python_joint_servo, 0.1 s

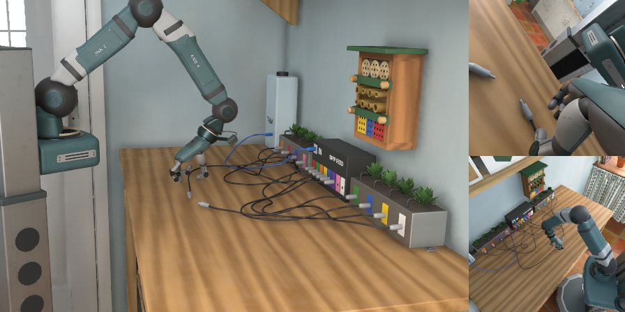R joints 32 40 108 68 166, 366 -196 38, 9 12 -99, -94 35 -4, 25, tips 16 18 107, 16 73 108, 6 43 75. Torso joints 649. Base. Camera -629 -1430 479, 67 71 -22, 73 -69 2
arm.servo_j([0.553, 0.694, 1.877, 1.189, 2.895])
arm.gripper.move(0.025)
arm.move_thumb(0.016, 0.018, 0.107)
arm.move_index(0.016, 0.073, 0.108)
arm.move_middle(0.006, 0.043, 0.075)
torso.move(0.649)
base.move(0.000, 0.000, 0.000)

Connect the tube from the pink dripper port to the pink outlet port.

arm.servo_j([0.551, 0.728, 1.867, 1.197, 2.943])
arm.gripper.move(0.013)
arm.move_thumb(0.018, 0.029, 0.106)
arm.move_index(0.017, 0.068, 0.107)
arm.move_middle(0.006, 0.044, 0.075)
